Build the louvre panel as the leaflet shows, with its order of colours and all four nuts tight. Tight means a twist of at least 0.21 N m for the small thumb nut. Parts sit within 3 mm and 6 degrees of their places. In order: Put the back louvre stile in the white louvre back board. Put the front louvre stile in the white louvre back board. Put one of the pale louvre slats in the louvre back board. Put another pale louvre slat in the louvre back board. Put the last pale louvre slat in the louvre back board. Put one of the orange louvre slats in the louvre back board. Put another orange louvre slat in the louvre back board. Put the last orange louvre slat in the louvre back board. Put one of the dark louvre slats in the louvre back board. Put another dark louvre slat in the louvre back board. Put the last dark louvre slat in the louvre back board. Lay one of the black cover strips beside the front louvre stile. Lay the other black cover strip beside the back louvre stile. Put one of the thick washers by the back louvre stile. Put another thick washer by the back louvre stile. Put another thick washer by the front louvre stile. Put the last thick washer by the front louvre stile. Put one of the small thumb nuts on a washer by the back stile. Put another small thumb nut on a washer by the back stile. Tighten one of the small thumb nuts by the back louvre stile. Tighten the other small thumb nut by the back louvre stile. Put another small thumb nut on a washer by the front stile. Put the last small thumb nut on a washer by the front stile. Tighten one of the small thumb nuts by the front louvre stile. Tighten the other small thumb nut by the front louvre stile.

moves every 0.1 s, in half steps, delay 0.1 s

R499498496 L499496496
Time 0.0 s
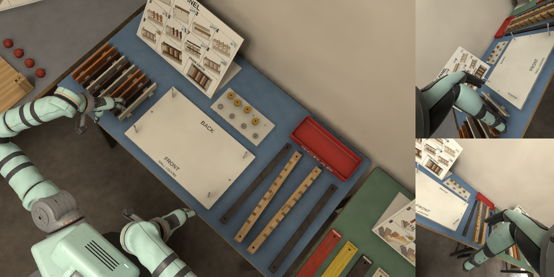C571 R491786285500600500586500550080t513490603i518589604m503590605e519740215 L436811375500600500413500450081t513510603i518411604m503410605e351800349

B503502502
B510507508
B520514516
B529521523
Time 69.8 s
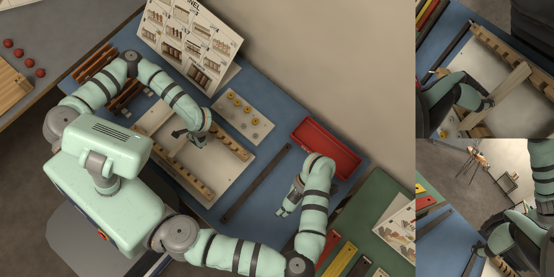C571 R577815300500600501433500426035t513515604i518563605m503563606e566760252 L502848367458583537438444555000t513470605i514454606m506463555e452795412

L495508503
L493508504
L493508504
L493506504
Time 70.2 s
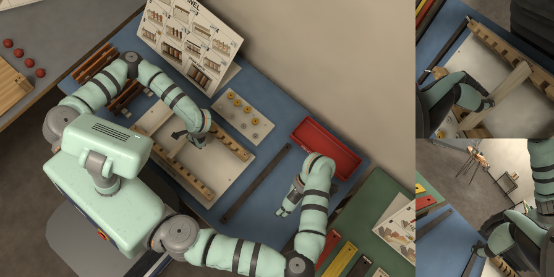C571 R577815300500600500433500426035t513515604i518563605m503563606e566760252 L501851367458582538438443554000t513470605i514454606m506463555e451797412

Lt500493498
hold
hold
L495506503498500500500
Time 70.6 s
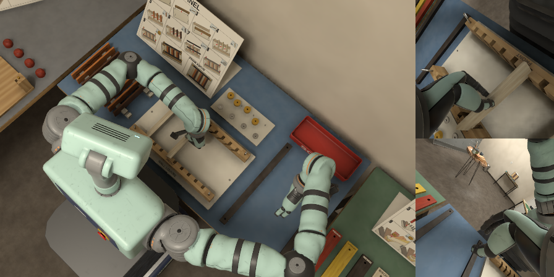C571 R577815300500600500433500426035t513515604i518563605m503563606e566760252 L500852368458582538438443554000t513470605i514454606m506463555e450798412

L489512508e484522503
L486516511498500498500
L486520511
L486518511498500498500
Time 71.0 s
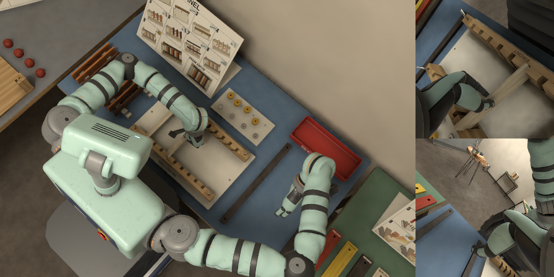C571 R577815300500600501433500426035t513515604i518563605m503563606e566760252 L499855369458583537438444555000t513470605i514454606m506463555e448801413

L487514509498500498500t500495498i501504498
L493508504t500498500i500502500
Lt500501500i500499500
Lt500501500
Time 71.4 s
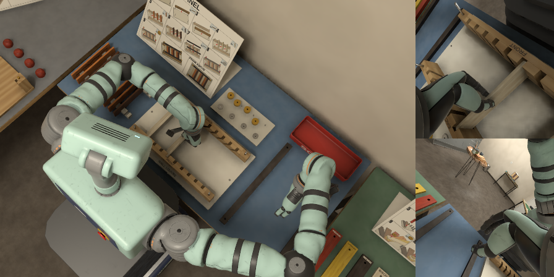C571 R577815300500600500433500426035t513515604i518563605m503563606e566760252 L497858371458584536437445555000t513471605i514454606m506463555e444804414

Lt500502500i500498500
Lt501502500i500497500
Lt500504500i499496500
Lt500502500i499496500m500500501
Lt500500499m500500502
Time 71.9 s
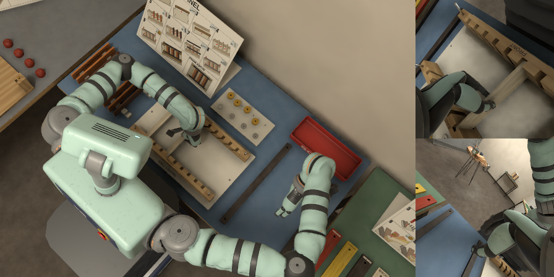C571 R577815300500600500433500426035t513515604i518563605m503563606e566760252 L497858371458583536437445555004t513474605i513451606m506463555e444804414

Lm500502504
Lm500502504
Lm500501504
hold
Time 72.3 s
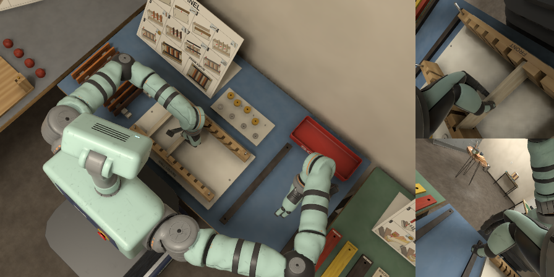C571 R577815300500600501433500426035t513515604i518563605m503563606e566760252 L497858371458583536437445555005t513474604i513448606m506464558e444804414

hold
L503486495m500500502
L506472491497500496500
L505462493487500484500m500499502
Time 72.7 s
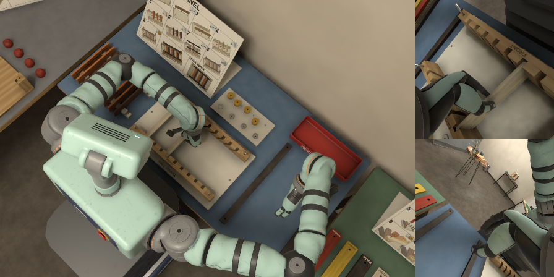C571 R577815300500600500433500426035t513515604i518563605m503563606e566760252 L498857370458584536437445555005t513474604i513448606m506464561e445803414

L500458498474500471500
L495454503463500461500
L489454508458500453500
L475462519465500458500e390554510
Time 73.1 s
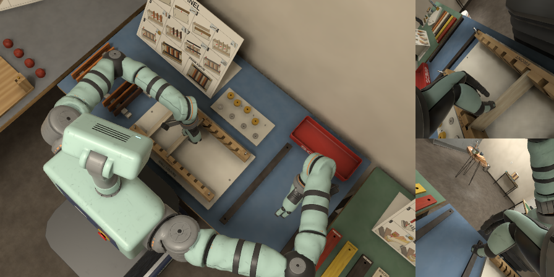C571 R577815300500600501433500426035t513515604i518563605m503563606e566760252 L499850369472593524430464562006t513474604i513448606m506463562e434806418

L460472533475500468500
L443486548487500484500
L427496564495500495500
L420498569
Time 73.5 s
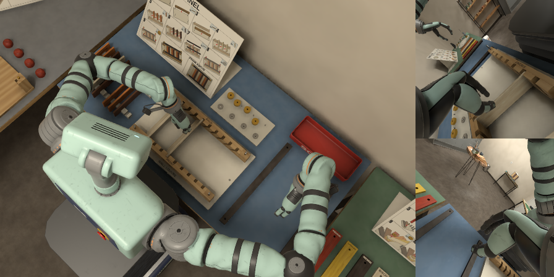C571 R577815300500600501433500426035t513515604i518563605m503563606e566760252 L492843375500600501425499566006t513474604i513448606m506463563e410813420

L418498570
L418500570e404472491
L418500570e409466486
L416498570e412460481
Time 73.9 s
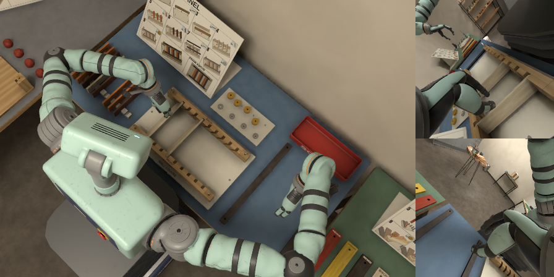C571 R576815300500600501433500426035t513515604i518563605m503563606e566760252 L474843391501600500425501566006t513474604i513448606m506463563e387807420

L416498570500502502500
L418500570
L418500570
L418498570
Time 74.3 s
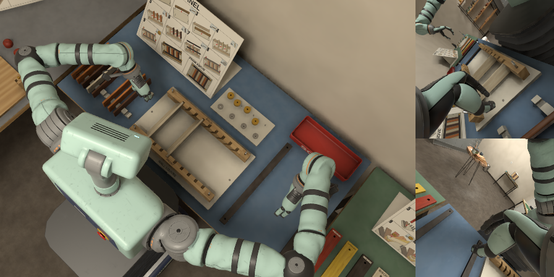C571 R576815300500600501433500426035t513515604i518563605m503563606e566760252 L456843406501600500426501567006t513474604i513448606m506463563e368797414

L418498570
L418498570
L418498570
L418500568
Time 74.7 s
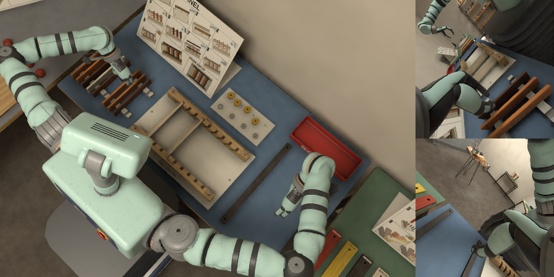C571 R576815300500600500433500426035t513515604i518563605m503563606e566760252 L439843422501600500426501567006t513474604i513448606m506463563e358788409

L419504565
L432522557498502498500
L448540543495502495500
L468544525495500495500
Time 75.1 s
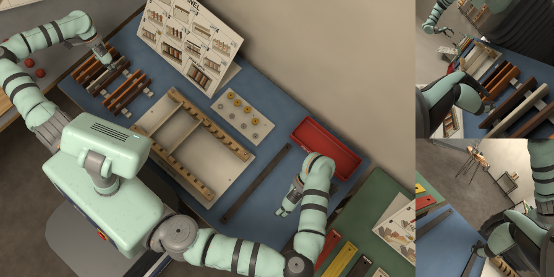C571 R576815300500600500433500426035t513515604i518563605m503563606e566760252 L424844434501600499426501567006t513474604i513448606m506463563e355786406

L487538509495500495500
L496520499
L497504496
hold
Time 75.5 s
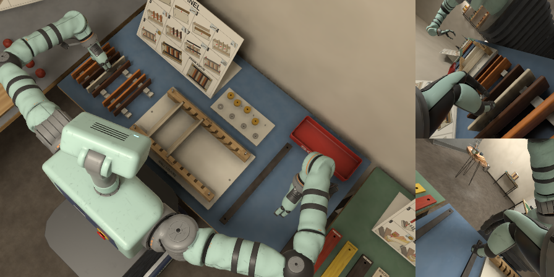C571 R576815300500600500433500426035t513515604i518563605m503563606e566760252 L418854439506600494426508567006t513474604i513448606m506463563e356793406

hold
hold
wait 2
L502496498
hold
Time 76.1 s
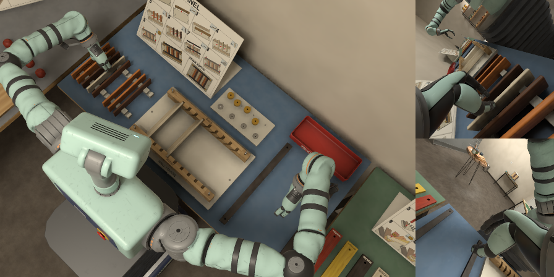C571 R576815300500600500433500426035t513515604i518563605m503563606e566760252 L418854439506600495426508567006t513474604i513448606m506463563e355793406

hold
hold
L499508496
L499518496500498498500
L499520496
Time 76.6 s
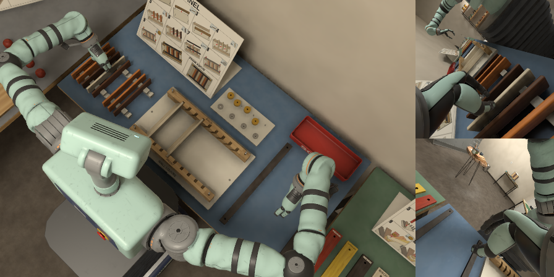C571 R576815300500600500433500426035t513515604i518563605m503563606e566760252 L419855439506600495427508567006t513474604i513448606m506463563e356794406

L499522496
L500520498
L500516498
hold
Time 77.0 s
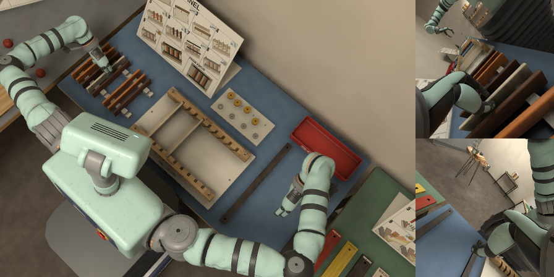C571 R576815300500600500433500426035t513515604i518563605m503563606e566760252 L419860439507600494426509567006t513474604i513448606m506463563e356798405

hold
Lt500498500i501504499
Lt500496501i501507500
L500498498i501506500
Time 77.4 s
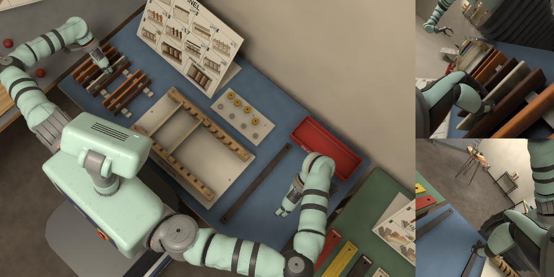C571 R576815300500600500433500426035t513515604i518563605m503563606e566760252 L419861439507600495426509567005t513474604i513448606m506463563e356798405

Lt500496500i501505500
hold
Lt500494498i501506498m500500499
Lt500493498i501508497m500500497
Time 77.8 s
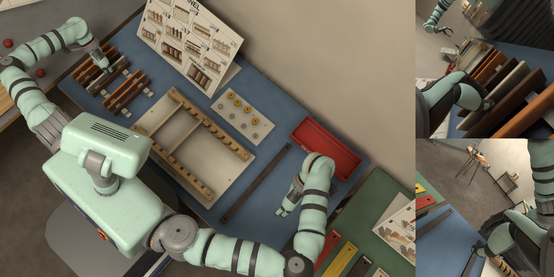C571 R576815300500600500433500426035t513515604i518563605m503563606e566760252 L419861439507600495426508567000t513471605i514453606m506463563e356798405

Lt500492498i501509497
Lm500500497
Li501507498m500500497
hold
L500494498
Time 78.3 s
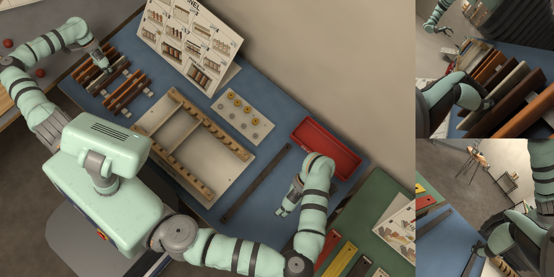C571 R576815300500600500433500426035t513515604i518563605m503563606e566760252 L419861439507600495426508567000t513470605i514454606m506463558e356798405

L498480498i501508497m500500497
L498460498
L500432498
L502408498
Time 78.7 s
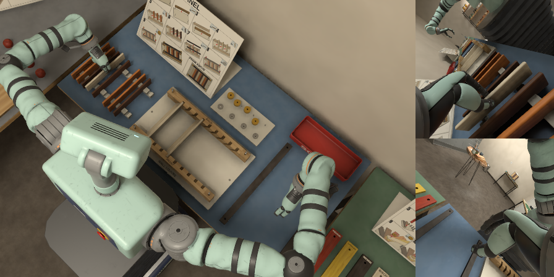C571 R576815300500600500433500426035t513515604i518563605m503563606e566760252 L419855439507600495426508567000t513470605i514454606m506463555e356795405

L505400493
L513406483500500502500e496450499
L536434464503500505500e500474502
L558464445506500507500e507484507
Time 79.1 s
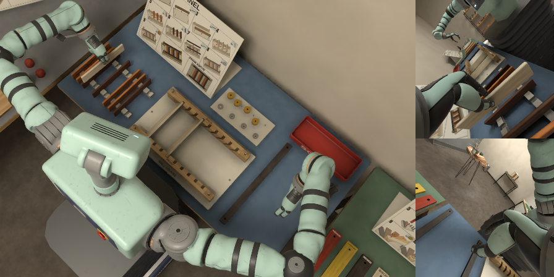C571 R576815300500600500433500426035t513515604i518563605m503563606e566760252 L420837437506600496426507567000t513470605i514454606m506463555e354782405

L572482434508500509500
L577492429508500509500
L579496427508500509500
L581496426510500508500
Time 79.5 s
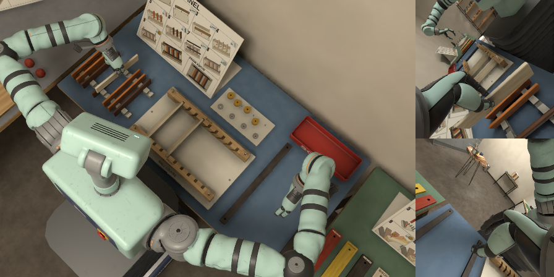C571 R576815300500600500433500426035t513515604i518563605m503563606e566760253 L437832422497600502426496567000t512470605i514454606m506463555e357780408

L581496426510500508500
L581498426508500509500
L581498424507500507500t502492498i501507498
L581496424509500506500
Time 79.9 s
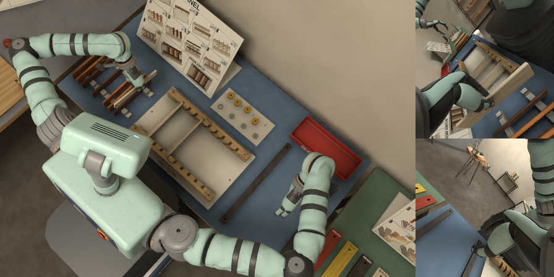C571 R576815300500600500433500426035t513515604i518563605m503563606e566760252 L453832409490599508426487566000t512470605i514454606m506463555e370788417

L581496426510500508500
L581496426510500508500
L582498424510502508500
L581498424508502509500
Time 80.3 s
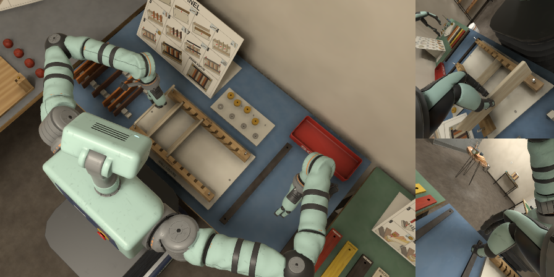C571 R576815300500600500433500426035t513515604i518563605m503563606e566760252 L470832393482597516428476565000t513470605i513454606m506463555e394794425

L581496424508500509500
L581496424510500508500
L579498427510500508500
L579498427510500508500
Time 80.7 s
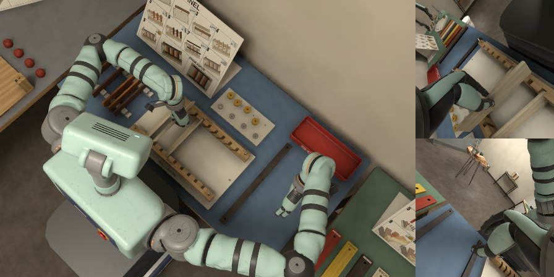C571 R577815300500600500433500426035t513515604i518563605m503563606e566760252 L491832376474594523431465563000t513470605i513454606m506463555e425793424

L579498425510500508500e621486445
L579498427510500508500
L577498427510500508500
L573502430509502506500
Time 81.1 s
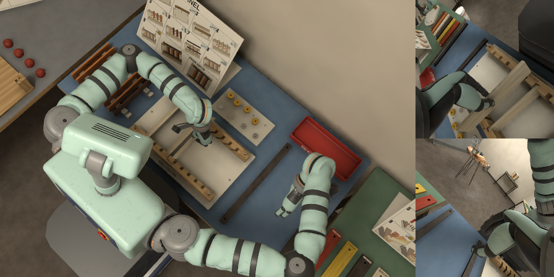C571 R577815300500600500433500426035t513515604i518563605m503563606e566760252 L506832362467590529433456560000t513470605i513454606m506463555e452788413

L558516445507502505500
L538530464
L517540482502500500500
L503546493
